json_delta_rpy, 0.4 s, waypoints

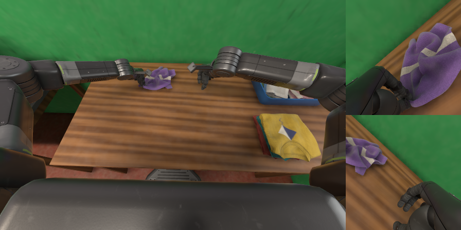R 510 -130 133, 0 0 -100, 99 10 0, 27, tips 15 26 125, 24 68 126, 6 67 126, -10 40 66, -21 40 59. L 603 198 31, 3 -1 -100, -100 6 -3, 0, tips 13 -39 125, 25 -49 125, 6 -52 126, -10 -41 57, -22 -41 51. Base. Camera 82 2 568, 50 1 -87, 2 -100 0

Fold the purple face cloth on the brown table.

{"right": {"position": {"x": -0.3, "y": -0.3, "z": 0.3}, "thumb": {"thumb_x": 0.2, "thumb_y": 0.3, "thumb_z": -0.7}, "index": {"index_x": 0.0, "index_y": 0.2, "index_z": -0.4}, "middle": {"middle_x": -0.3, "middle_y": 0.2, "middle_z": 0.2}, "ring": {"ring_x": 0.0, "ring_y": 0.0, "ring_z": 0.2}, "little": {"little_x": 0.6, "little_y": 0.0, "little_z": -0.7}}, "left": {"position": {"x": -24.5, "y": 24.1, "z": 25.7}, "rotation": {"roll": 0.0, "pitch": 1.4, "yaw": -1.7}, "thumb": {"thumb_x": 6.2, "thumb_y": -37.9, "thumb_z": -20.4}, "index": {"index_x": -6.0, "index_y": 17.1, "index_z": -8.1}, "middle": {"middle_x": -1.9, "middle_y": 18.4, "middle_z": -10.8}, "ring": {"ring_x": -1.1, "ring_y": -2.4, "ring_z": -1.4}, "little": {"little_x": 0.3, "little_y": 0.0, "little_z": -0.1}}}
